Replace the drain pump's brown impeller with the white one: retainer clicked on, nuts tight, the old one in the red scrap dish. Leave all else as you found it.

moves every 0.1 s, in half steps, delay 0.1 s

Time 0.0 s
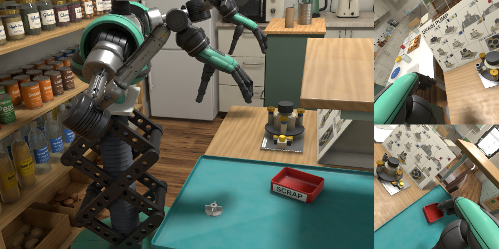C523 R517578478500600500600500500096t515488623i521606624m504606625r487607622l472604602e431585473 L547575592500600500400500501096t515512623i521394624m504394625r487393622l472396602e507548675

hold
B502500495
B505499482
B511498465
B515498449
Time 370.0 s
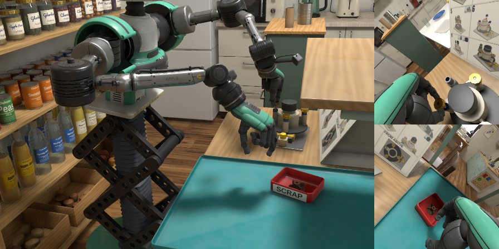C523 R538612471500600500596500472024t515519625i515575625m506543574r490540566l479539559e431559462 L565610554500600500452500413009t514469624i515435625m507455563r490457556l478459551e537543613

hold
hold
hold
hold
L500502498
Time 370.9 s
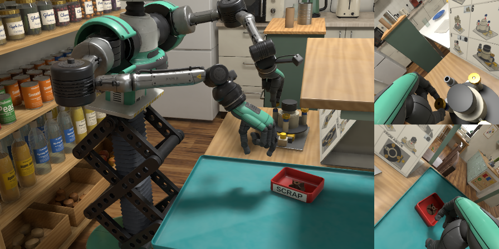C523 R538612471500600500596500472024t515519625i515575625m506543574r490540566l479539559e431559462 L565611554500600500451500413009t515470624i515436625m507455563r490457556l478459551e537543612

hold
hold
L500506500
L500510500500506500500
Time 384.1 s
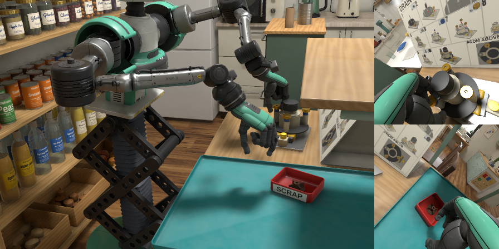C523 R538612471500600500596500472024t515519625i515575625m506543574r490540566l479539559e431560462 L565613548500600500411500454015t515475624i515432625m506457574r490459566l478461560e539540618

L551500529500504500500
L534498536
L495502540i499496501e505486539
L480500546i499496501e503480541
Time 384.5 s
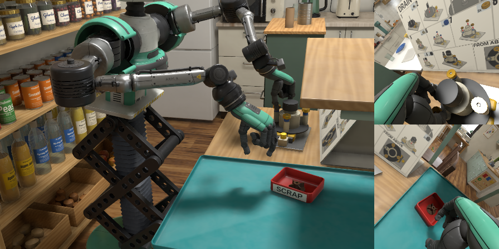C523 R538612471500600500596500472024t515519625i515575625m506543574r490540566l479539559e431560462 L570613553500600499410499456015t520477625i516436624m506457574r490459566l478461560e540539625

L479500552t494498500i499496501
L468500528t493494499
L459500493t496494499
L480500467t500498500
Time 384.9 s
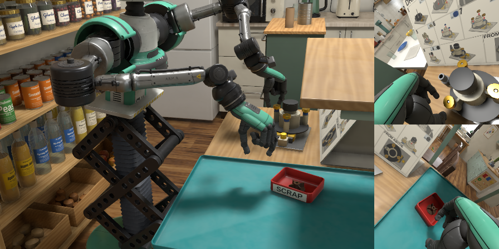C523 R538612471500600500596500472024t515519625i515575625m506543574r490540566l479539559e431559462 L563613559500600500410500456015t514475624i515432625m506457574r490459566l478461560e540537629

L511500459t501500500
L522500456
L518498456
L529498481i501504499
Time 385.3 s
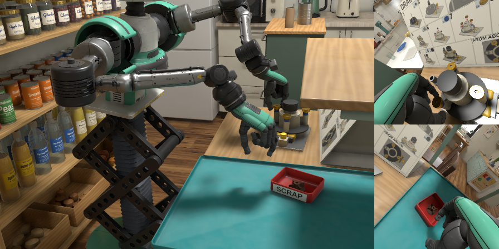C523 R538612471500600500596500472024t515519625i515575625m506543574r490540566l479539559e431559462 L566613550500600500410500456016t514474624i515430626m506457574r490459566l478461560e539540621

L543500513
L524500531i501502500e505490527
L489500539
L478498548i499499500
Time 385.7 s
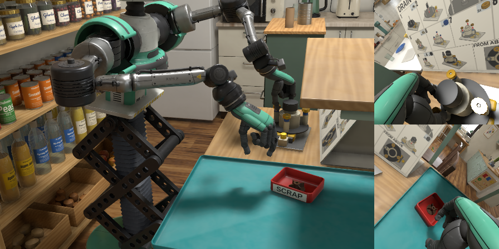C523 R538612471500600500596500472024t515519625i515575625m506543574r490540566l479539559e431559462 L570613553500600500410500456017t520477625i516432625m506457574r490459566l478461560e540539624

L479500552
L470500527t493494499
L457500493t497494499
L478500467t500499500
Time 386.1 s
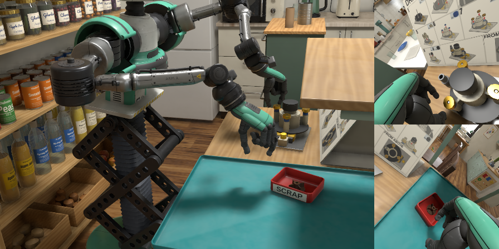C523 R538612471500600500596500472024t515519625i515575625m506543574r490540566l479539559e431559462 L563613559500600500410500456015t513474624i515432625m506457574r490459566l478461560e540537629

L511500459
L522500456
L517498458t501500500i501502500
L529498481
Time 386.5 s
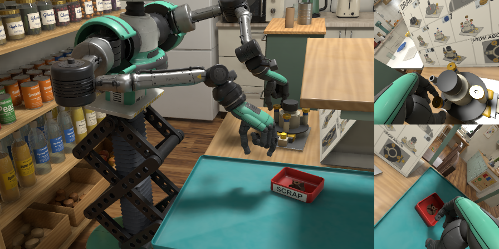C523 R538612471500600500596500472024t515519625i515575625m506543574r490540566l479539559e431559462 L566613550499600500410500456016t514474624i515430625m506457574r490459566l478461560e539540621

L543498511i501503500e503500510
L524498531e504488529
L489500539
L476502547i499500500
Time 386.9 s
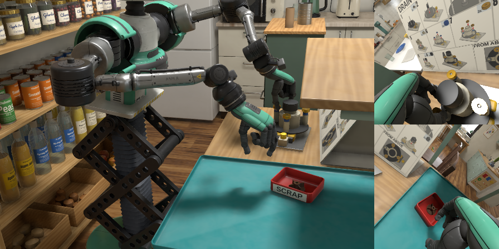C523 R538612471500600500596500472024t515519625i515575625m506543574r490540566l479539559e431559462 L570613554500600500410499456016t521476625i516433625m506457574r490459566l478461560e540539624

L480500550t493498500i499499500
L470500529t491495499
L459500493t495494499
L478500469t500499500
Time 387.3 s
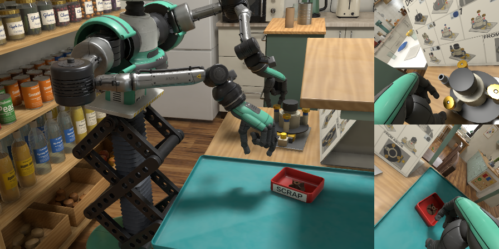C523 R538612471500600500596500472024t515519625i515575625m506543574r490540566l479539559e431559462 L564613559500600500410500456015t513474624i515432625m506457574r490459566l478461560e540538629

L511500459
L522500454t502501500
L514500455e491506459
L515500478i501504500e495502477
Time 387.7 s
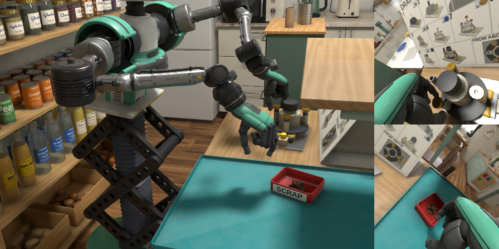C523 R539612471500600500596500472024t515519625i515575625m506543574r490540566l479539559e431559462 L566613550499600500410500456016t515475624i515430626m506457574r490459566l478461560e539540620

L522498505500498500500e500498502
L513498522498484498500i501502500
L498500530498468500500
L491504523500452500500i499499500
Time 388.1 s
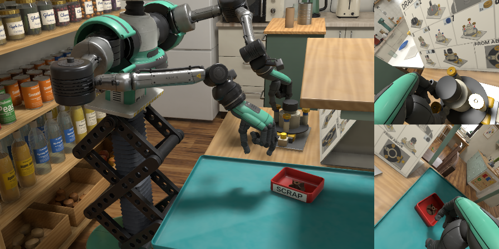C523 R538612471500600500596500472024t515519625i515575625m506543574r490540566l479539559e431559462 L568613553500600500416500446015t515475624i516433626m506457574r490459566l478461560e539540621

L497500510500444500500
L498498500500460500500
hold
hold
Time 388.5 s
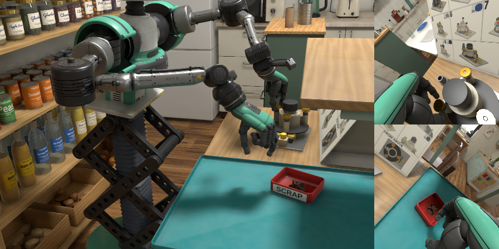C523 R538612471500600500596500472024t515519625i515575625m506543574r490540566l479539559e431559462 L567613554500600499433500425016t515475624i515432626m506457574r490459566l478461560e539543616

L500500502
hold
hold
L498500502t500495500i500506500
L498500504
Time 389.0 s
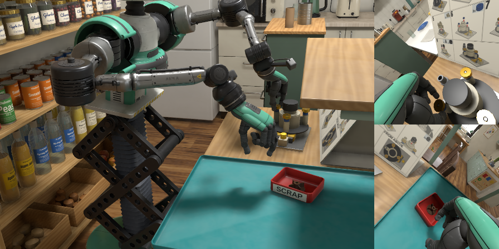C523 R538612471500600500596500472024t515519625i515575625m506543574r490540566l479539559e431559462 L567613554500600500433500426014t515474624i515433626m506457574r490459566l478461560e539543617

Lt500498500
Lt500494499i501506498r500500499l501500499
Lt501485496i502513495m500500497r500500497l501500497
L500500502500506500500t502478493i503519493
L500500500500542500500t502477492i503519492m500500497r500500497l501500497e505482527
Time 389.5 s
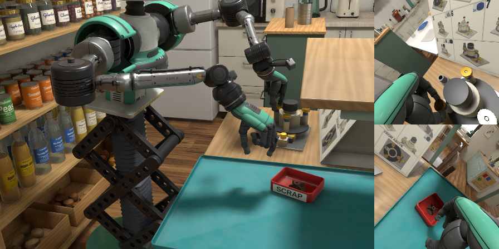C523 R538612471500600500596500472024t515519625i515575625m506543574r490540566l479539559e431559462 L567613554500600499432499427009t515472624i515439625m506457572r490459564l479461557e539542617

L500498500500582498500t502474491i504522491m500500497r500500497
L500498502500604498500m500500497l500500498e510470578
L500498502500600500500t500475491i504523490m500500497r500500497l500500498
L500498500500564500500t498476491i504522491m500500497l500500498
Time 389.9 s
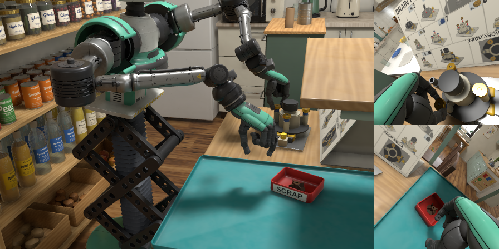C523 R538612471500600500596500472024t515519625i515575625m506543574r490540566l479539559e431559462 L567614554500600500402500481008t520471624i515439625m507456568r490460560l479460555e541537631

L500498500500526500500t496478492i504520492m500500497r500499497l500499498
Lt494480493m500500497l500499498
Lt493481493i503519492m500500497r500499498l500499498
L500498500498500500500t495486496i502515495m500500499
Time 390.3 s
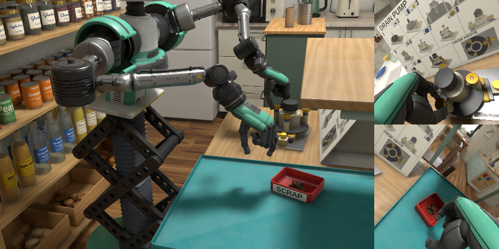C523 R538612471500600500596500472024t515519625i515575625m506543574r490540566l479539559e431559462 L567614554500600500400500493008t520470624i515438625m507456564r490459557l478459552e541537634

L500498500498502500500t498495499i501505499m500500501r500500501l500500501
L500498500500504500500t501500500i501500500m500500502
L500498500500504500500t501501500i501499500
Lt500502500i500499500
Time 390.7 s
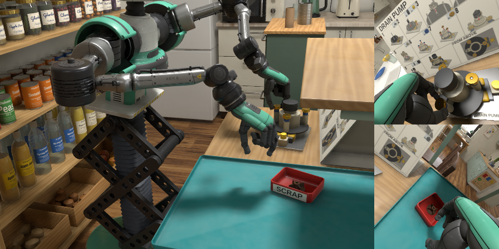C523 R538612471500600500596500472024t515519625i515575625m506543574r490540566l479539559e431559462 L567613554500600500400500494011t522472624i516436625m507456565r490459558l478459553e541537635

Li500498500
L498500500500494500500t500503500i500497500
L500500500500460500500e497500461
L500500500500428500500t498502500i500498500m500500502r500501502l500500501
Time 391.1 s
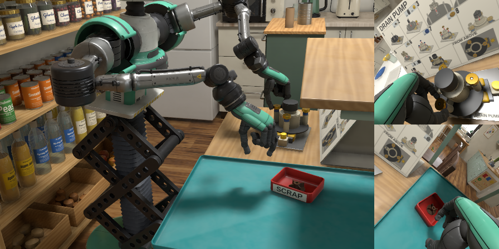C523 R538612471500600500596500472024t515519625i515575625m506543574r490540566l479539559e431559462 L567613555500600499401500484015t521475624i516433625m507456566r490459558l478459553e541537632

L498500498500442500500t496501500i499498500m500500505r500501504l501501504
Lt495500500m500500506r500501504
Lm500500505r500500504l500500503
Lt498500500r500500503l500500502
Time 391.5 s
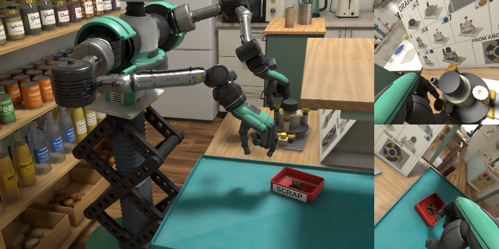C523 R538612471500600500596500472024t515519625i515575625m506543574r490540566l479539559e431560462 L567613554500600499409500460017t517476624i515431625m507457572r490460563l479460557e540539626

Lm499500502l500500502
Lt499500500r500500502
Lt499495500i500505500m500500501l500501501
L500500502500498500500
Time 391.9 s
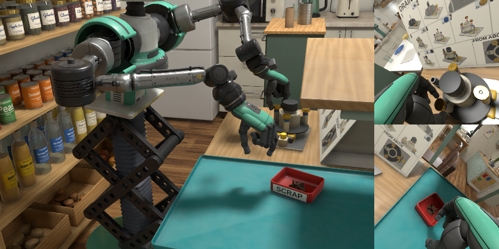C523 R538612471500600500596500472024t515519625i515575625m506543574r490540566l479539559e431560462 L567613554500600500408500460015t515475624i515432626m506457573r490460566l479461559e540539626

Lt500495500i500505500
Lt500498499i500503499
L502498500t501489497i502511497m500500499r500500498l501500499
Lt502478493i504520493m500500497r500500497l501500497
Lt502472490i504524490
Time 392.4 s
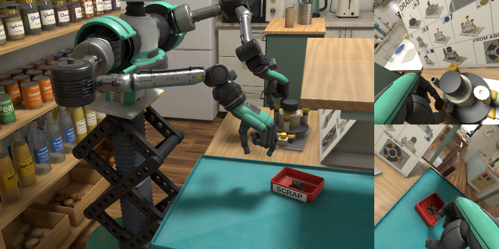C523 R538612471500600500596500472024t515519625i515575625m506543574r490540566l479539559e431560462 L567613554500600500409500459009t515472624i516438625m507457573r490460565l479461559e540539626

Lt503472490m500500497r500500497l501500497
Lt503471489i504524489m500500497r500500497
Li505524490m500500497l500500498
Lt503473490i504523491m500500497r499500497l500500498
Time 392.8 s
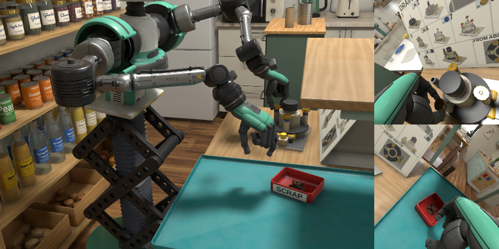C523 R538612471500600500596500472024t515519625i515575625m506543574r490540566l479539559e431560462 L567613554500600500409500459008t515471624i516439625m507457569r491460561l480461555e540539626

Lt503474491i504522492m500500497l500500498
L500498500500522500500t503476492i503520492m500500497r500499497l500499498
L502498500500558500500t503479493i502518493m500500497e504486547
L500498502500566500500t502482495i503515495m500499498l500499499
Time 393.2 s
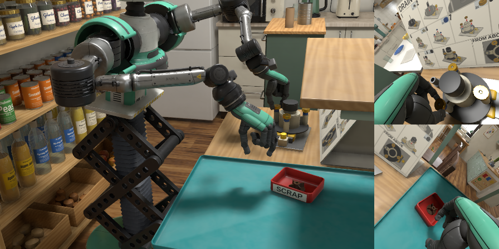C523 R538612471500600500596500472024t515519625i515575625m506543574r490540566l479539559e431560462 L567613554500600500405500469008t516471624i515438625m507456565r490460558l479460552e541538630

L500498502500538500500t500484495i502512496m500499498r500499499l500499499
L500500500500512500500t496485496m500499499
Lt494486496i502512496r499499499l500499499
L500498498t494485496i502513496r499499499
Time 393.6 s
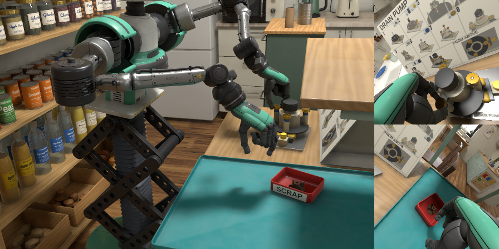C523 R538612471500600500596500472024t515519625i515575625m506543574r490540566l479539559e431559462 L567613555500600500400500493009t520471624i515438625m507455563r490459557l478459551e541537634

Lt497492498i501507498
Lt501500500i500501500r501501501l500501501
Lt501501500i500499500r501501501
Lt500501500i500499500
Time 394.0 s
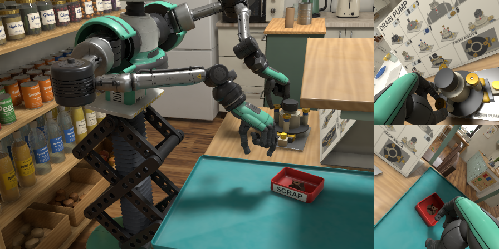C523 R538612471500600500596500472024t515519625i515575625m506543574r490540566l479539559e431559462 L567613554500600500400500492011t520472625i515437626m507455563r490459557l478459551e541537634

Lt500502500i500498500
Lt500502500i500498500
Lt500503500i500497500
Lt498502500i500497500m500501504r500501502l501500502
Lt497501500i500497500m500502507r499501506l500500503
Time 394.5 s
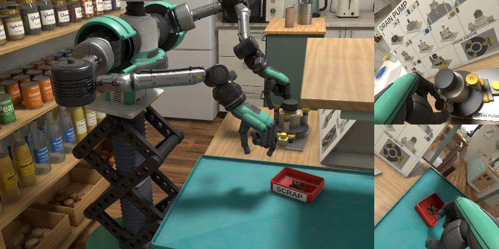C523 R538612471500600500596500472024t515519625i515575625m506543574r490540566l479539559e431559462 L567613554500600500400500493016t520476625i515433626m507456564r491459558l478460552e541537634

Lt496500500m500502507l500501502
Lm499500505l500501505
Lt498500500m499499504r500500502l501501504
Lm500500502r500500502l501500504
